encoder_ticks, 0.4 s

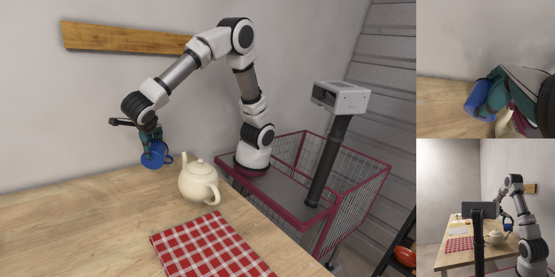R joints -2 25 2 104 -33 85 138, 726 -188 131, -14 -6 -99, -54 -83 13, 68, tips 16 3 125, 21 94 127, 4 77 125, -12 85 122. Camera 991 500 514, -55 -73 -41, -82 56 11
2031,2329,2071,3233,1678,3020,3621,68,16,3,125,21,94,127,4,77,125,-12,85,122

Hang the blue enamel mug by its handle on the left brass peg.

2012,2335,2077,3210,1644,3061,3579,53,15,36,122,21,83,129,4,67,123,-12,81,121
